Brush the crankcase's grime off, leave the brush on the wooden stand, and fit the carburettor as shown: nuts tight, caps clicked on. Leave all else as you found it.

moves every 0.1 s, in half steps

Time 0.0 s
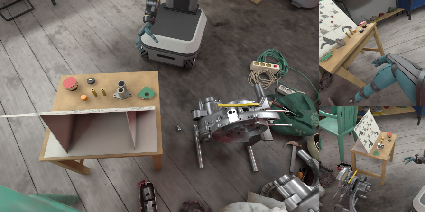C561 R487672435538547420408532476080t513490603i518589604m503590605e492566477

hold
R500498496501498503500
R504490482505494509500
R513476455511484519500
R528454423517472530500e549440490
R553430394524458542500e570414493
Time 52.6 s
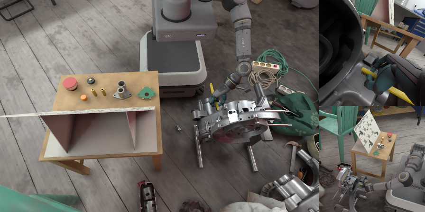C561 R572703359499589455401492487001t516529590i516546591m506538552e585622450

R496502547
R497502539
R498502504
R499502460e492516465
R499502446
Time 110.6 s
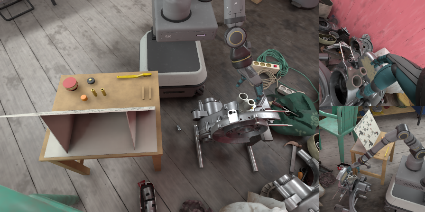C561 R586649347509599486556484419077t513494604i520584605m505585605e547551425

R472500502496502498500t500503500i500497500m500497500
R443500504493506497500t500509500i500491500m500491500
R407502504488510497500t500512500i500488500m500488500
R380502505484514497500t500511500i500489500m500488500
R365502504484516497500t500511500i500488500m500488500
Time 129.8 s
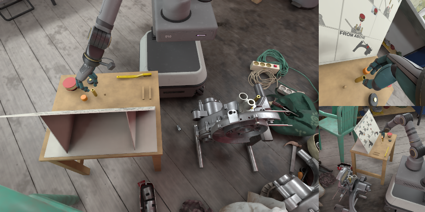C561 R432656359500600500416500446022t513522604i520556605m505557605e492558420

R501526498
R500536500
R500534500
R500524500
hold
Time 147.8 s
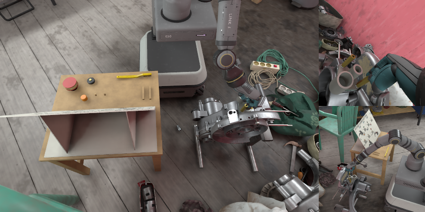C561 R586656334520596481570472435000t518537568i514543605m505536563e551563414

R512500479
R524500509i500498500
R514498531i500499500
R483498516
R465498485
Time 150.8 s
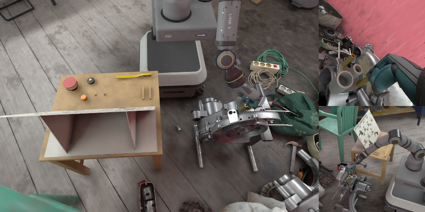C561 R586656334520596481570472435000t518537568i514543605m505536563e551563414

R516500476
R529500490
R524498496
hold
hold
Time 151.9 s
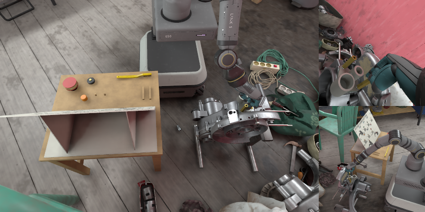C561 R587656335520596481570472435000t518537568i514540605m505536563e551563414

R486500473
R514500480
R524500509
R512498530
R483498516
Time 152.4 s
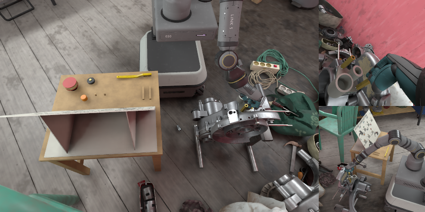C561 R588656335520596481570473434000t518537568i514540605m505536563e551563414

R466498488
R486500473
R515500478e510516494
R524500509
R514498531
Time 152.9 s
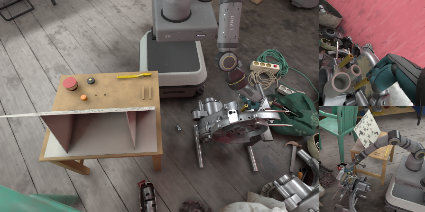C561 R587656333520596481570473434000t518537568i514540605m505536563e551564413

R483498516
R464498487
R486500473
R515500478
R524500509
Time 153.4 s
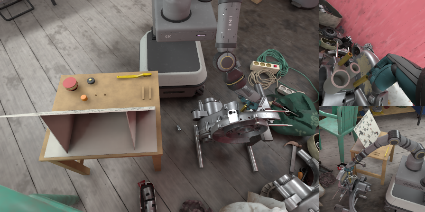C561 R586656333520596481570473434000t518537568i514541605m505536563e551564413

R512500530
R483498516
R466500488
R486500473
R514500480
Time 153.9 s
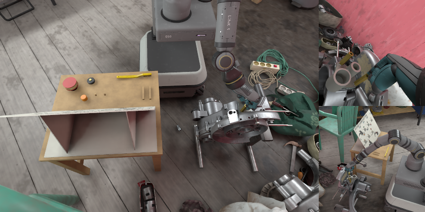C561 R585656333520596481570473434000t518537568i514542605m505536563e550563413

R524500509e515500510
R514498531
R483498516
R467498486
R486500473
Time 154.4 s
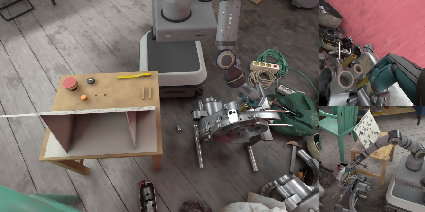C561 R587656335520596481570472435000t518537568i514541605m505536563e551563414

R513500477
R524500509
R512498530
R483498516
R466498488
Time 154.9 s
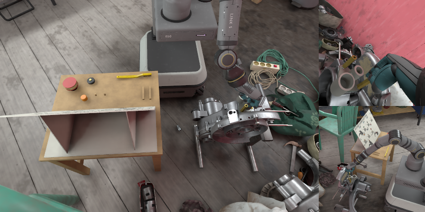C561 R587656335520596481570472435000t518537568i514541605m505536563e551563414

R486500473
R514500480
R524500509
R512500530
R483498516
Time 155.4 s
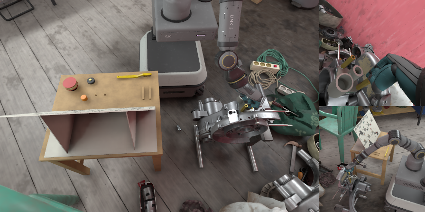C561 R588656335520596481570473434000t518537568i514540605m505536563e551563413

R466498488e494504493
R486500473
R516500481
R524500509
R514498531
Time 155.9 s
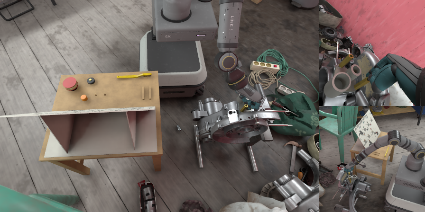C561 R588656334520596481570473434000t518537568i514540605m505536563e551564413

R483498516
R467498486
R486500473
R513500477
R524500509
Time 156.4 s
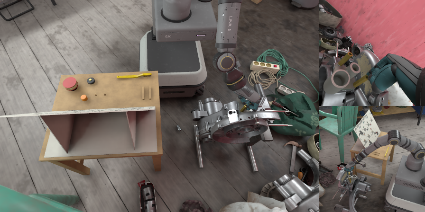C561 R586656333520596481570473434000t518537568i514541605m505536563e551564413

R512500530
R483500516
R466500488
R486500473
R514500480
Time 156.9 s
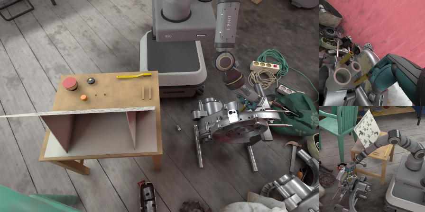C561 R585656333520596481570473434000t518537568i514541605m505536563e550564413

R526498510e515500510
R514498531
R482498516
R466498488
R486500473
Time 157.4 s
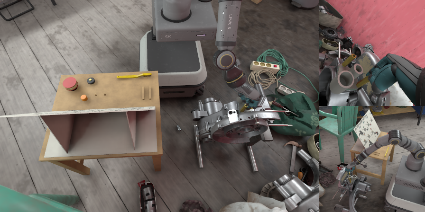C561 R586656334520596481570472435000t518537568i514543605m505536563e551563414

R514500480
R524500509
R512500530
R483498516
R466498488
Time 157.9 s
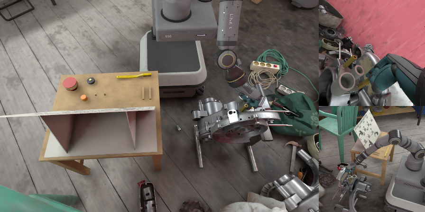C561 R587656335520596481570472435000t518537568i514541605m505536563e551563414

R486500473
R515500478
R524500509
R512498530
R483498516
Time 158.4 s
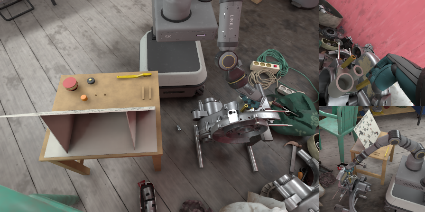C561 R588656335520596481570473434000t518537568i514540605m505536563e551563413

R466498488
R486500473e501514489
R514500480
R524500509
R512500530
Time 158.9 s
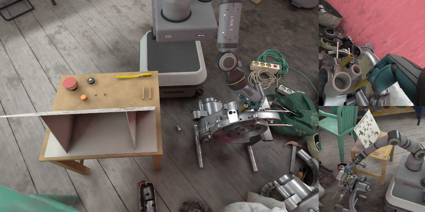C561 R588656334520596481570473434000t518537568i514540605m505536563e551564413

R484500515
R467498486
R486500473
R514500476
R528498489
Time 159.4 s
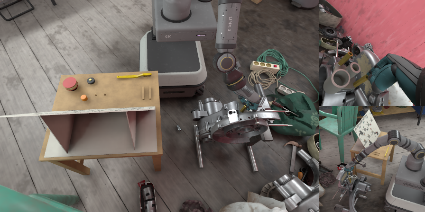C561 R586657332520596481570473434000t518537568i514541605m505536563e551564412

R524498496
hold
hold
hold
hold
R494500522
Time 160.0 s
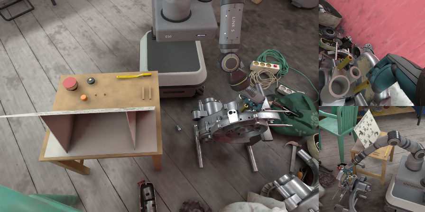C561 R589656332520596481570473434000t518537568i514540605m505536563e551565412

R487498536
R471498519
R461498488
R484500473
R514500480
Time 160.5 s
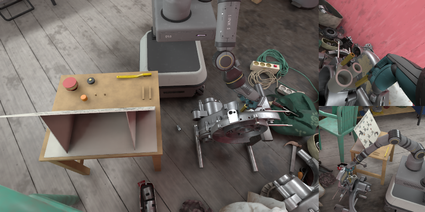C561 R586656334520596481570472435000t518537568i514543605m505536563e550564413

R524500509
R514498531e513488519
R482498516
R466498488
R486500473
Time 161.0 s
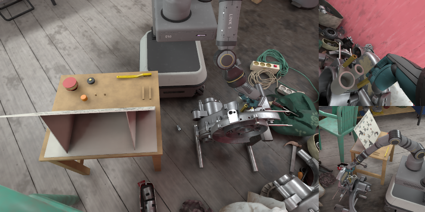C561 R587656335520596481570472435000t518537568i514542605m505536563e551563414

R515500478
R524500509
R512500530
R483498516
R466498488
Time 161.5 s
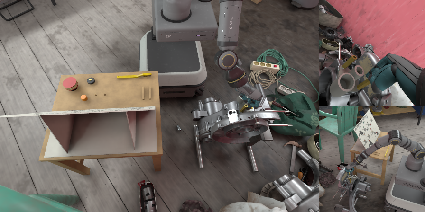C561 R588656335520596481570473434000t518537568i514540605m505536563e551563414

R486500473
R514500480
R524500509
R512498530
R483498516
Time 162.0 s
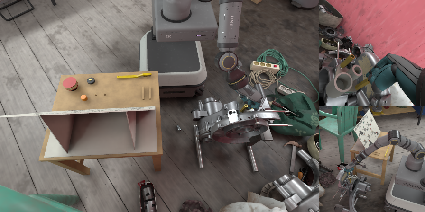C561 R588657334520596481570473434000t518537568i514540605m505536563e551564413

R466498488
R486500473
R515500478e510514494
R524500509e516502508
R514500531
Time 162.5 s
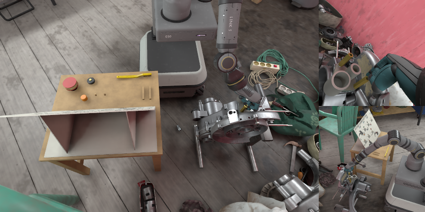C561 R587657333520596481570473434000t518537568i514540605m505536563e551564413

R482500516
R464498487
R486500473
R514500480
R526500510
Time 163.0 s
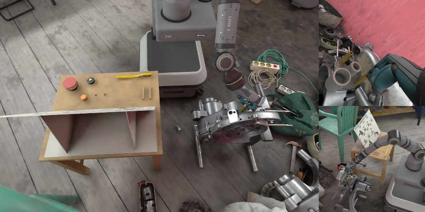C561 R586657333520596481570473434000t518537568i514541605m505536563e551564412

R512498530
R483498516
R466498488
R486500473
R515500478
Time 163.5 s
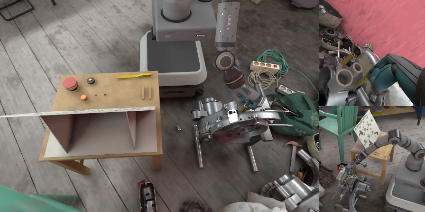C561 R585656334520596481570472434000t518537568i514543605m505536563e550564413

R524500509
R512500530
R482498516
R466498488e494504493
R486500473
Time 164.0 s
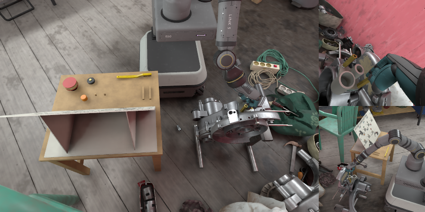C561 R587657335520596481570472435000t518537568i514541605m505536563e550563413

R514500480
R524500509
R514498531
R483498516
R467498486
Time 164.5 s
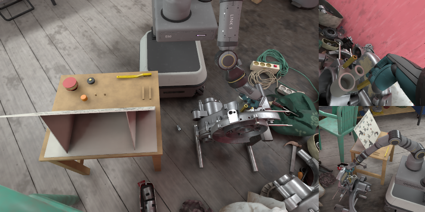C561 R588656336520596481570472434000t518537568i514540605m505536563e551563414

R486500473
R514500480
R524500509
R512500530
R483500516
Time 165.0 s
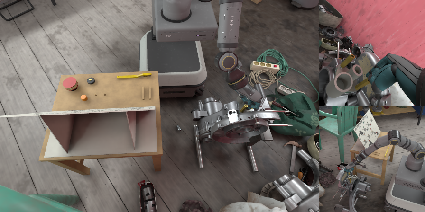C561 R588657334520596481570473434000t518537568i514540605m505536563e551564413

R466498488
R486500473
R515500478
R524500509e515500510
R512498530
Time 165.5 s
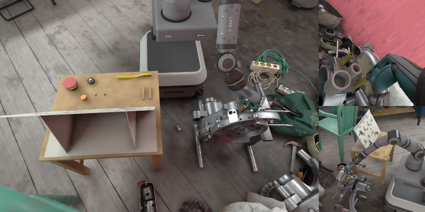C561 R588657333520596481570473434000t518537568i514540605m505536563e551564412

R482498516
R466498488
R486500473
R514500480
R524500509
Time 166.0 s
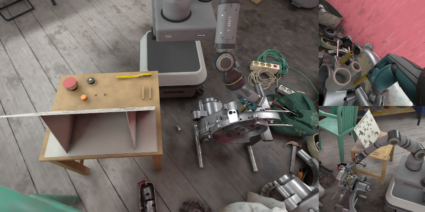C561 R586657333520596481570473434000t518537568i514541605m505536563e551564412

R512500530
R483500516
R467498486
R486500473
R514500480
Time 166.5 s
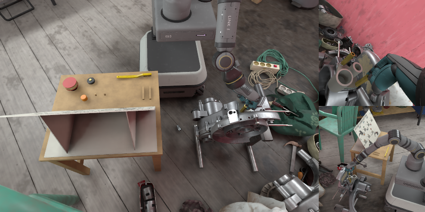C561 R585657333520596481570473434000t518537568i514543605m505536563e550564413

R524500509
R514498531
R483498516
R466498488e494504493
R486500473
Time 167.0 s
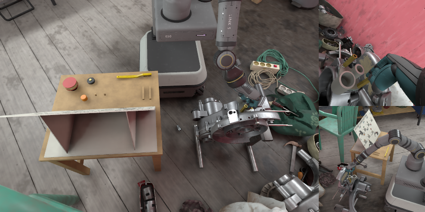C561 R587657335520596481570472434000t518537568i514540605m505536563e550563413

R513500477
R524500509
R512500530
R483498516
R466498488
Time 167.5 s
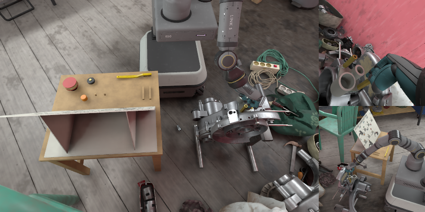C561 R587657335520596481570472434000t518537568i514540605m505536563e551563414

R486500473
R516500476
R530498488
R524498496
hold
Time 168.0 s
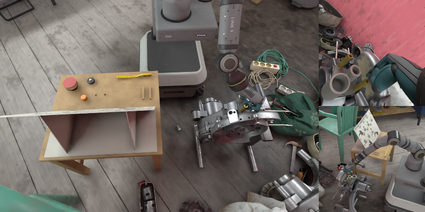C561 R588657332520596481570473434000t518537568i514540605m505536563e551565412

hold
hold
hold
R500480500
R505462504500502500500
R527458522500510500500
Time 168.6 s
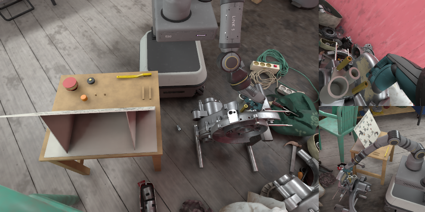C561 R589655332520596481570473434000t518537568i514540605m505536563e551564413

R553468543500520500500
R570486558500526500500
R573500561500528500500
R555518548500522500500
R533530533e551518533
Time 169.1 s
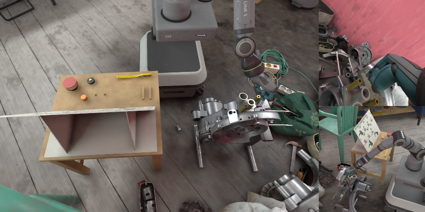C561 R601652341517596478560472425000t518537568i514540605m505536563e558560423

R513528528
R498518528
R475506510
R460502487
R480500473
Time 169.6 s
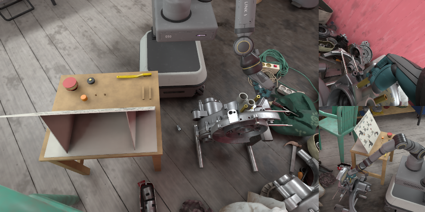C561 R600655345517596478558472423000t518537568i514542605m505536563e561561426

R511500477
R527498504
R518498528
R485498517
R463500494
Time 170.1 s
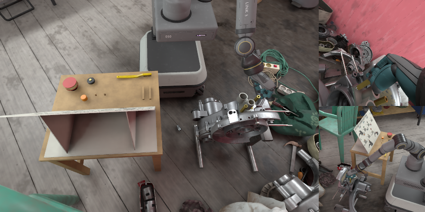C561 R602655344516596478558472423000t518537568i514540605m505536563e562561426

R481500475
R511500477e503512488
R527498504e515506510
R518498528
R485498517
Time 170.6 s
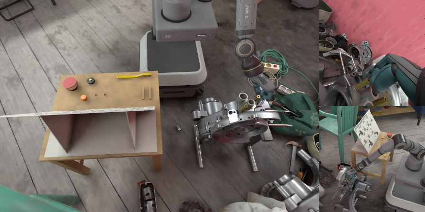C561 R602656344516596478558472423000t518537568i514540605m505536563e562562425

R463498494
R483500476
R511500477
R527500504
R518500528
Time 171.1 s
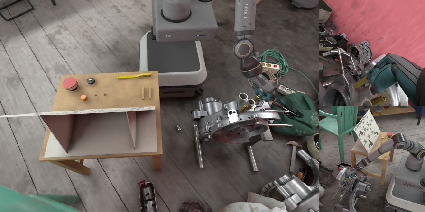C561 R600656342516596478558472423000t518537568i514540605m505536563e561562424

R484498519
R463498494
R481500475
R509500476
R527500504e514508507
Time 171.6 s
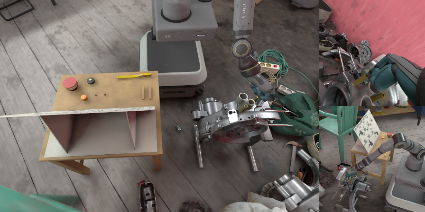C561 R599656342516596478558472423000t518537568i514541605m505536563e560561424

R518500528e517498524
R487498518e504492515
R465498494e489494495
R483498476e491504482
R511500477e500512487
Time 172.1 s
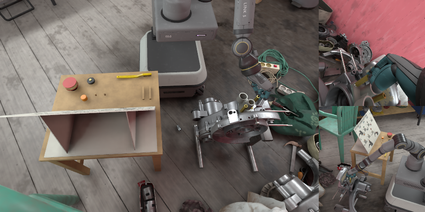C561 R599656343517596478558472423000t518537568i514543605m505536563e561561425

R525500503e511506505
R518500528e512496521
R485498517e501490512
R463498494
R483500476
